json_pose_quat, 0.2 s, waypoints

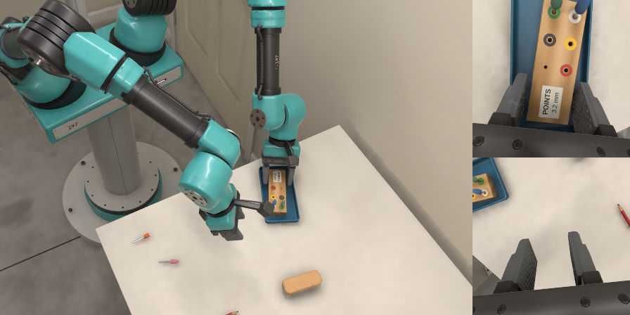R 764 -52 157, 24 26 -93, 73 -68 0, 40. L 676 176 27, 40 -35 -84, -65 -76 1, 54. Camera 1107 -399 1124, -41 39 -82, 62 78 6
{"right": {"position": [0.764, -0.052, 0.157], "rotation": [0.074, -0.901, -0.394, -0.166], "gripper": 0.040}, "left": {"position": [0.676, 0.176, 0.027], "rotation": [0.099, 0.901, -0.333, 0.260], "gripper": 0.054}}

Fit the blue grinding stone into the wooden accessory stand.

{"right": {"position": [0.763, -0.053, 0.156], "rotation": [0.076, -0.900, -0.393, -0.171]}, "left": {"position": [0.672, 0.179, 0.047], "rotation": [0.097, 0.900, -0.334, 0.264], "gripper": 0.058}}
